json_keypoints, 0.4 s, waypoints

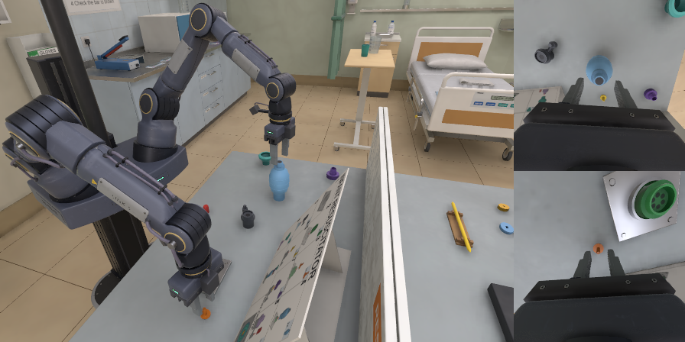R 625 -163 44, 0 0 -100, -6 100 0, 31. L 523 295 168, 0 0 -100, -6 100 0, 58. Base. Camera 967 -387 625, -53 66 -53, 80 60 -3
{"right": {"points": [625.3, -163.6, 163.9, 626.6, -188.6, 43.9, 623.4, -138.1, 44.0]}, "left": {"points": [523.2, 295.1, 288.0, 520.5, 334.0, 168.0, 524.9, 256.5, 167.9]}, "base": [0.0, 0.0, 0.000]}

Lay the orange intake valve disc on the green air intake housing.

{"right": {"points": [625.9, -165.8, 144.8, 627.6, -191.7, 24.9, 624.9, -141.2, 24.7]}, "left": {"points": [523.3, 295.1, 287.9, 520.7, 334.0, 167.9, 525.0, 256.5, 167.8]}, "base": [-0.1, 0.1, 0.000]}
